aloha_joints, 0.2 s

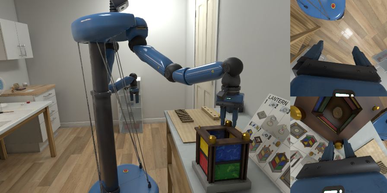R joints 86 59 46 0 -105 -113, 122 -859 205, 0 0 -100, -44 90 0, 33. L joints 9 -25 134 0 -109 -9, 271 244 41, 0 0 -100, 0 100 0, 94. Torso joints 726. Base. Camera -539 -1325 512, 49 84 -24, 85 -52 -5
[0.150, -0.436, 2.339, 0.001, -1.902, -0.154, 1.00, 1.506, 1.025, 0.801, 0.000, -1.831, -1.966, 0.35, 0.726, 0.000, 0.000, 0.000]

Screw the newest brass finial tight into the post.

[0.150, -0.436, 2.339, 0.001, -1.901, -0.154, 1.00, 1.505, 1.022, 0.811, -0.002, -1.836, -2.429, 0.00, 0.726, 0.000, 0.000, 0.000]
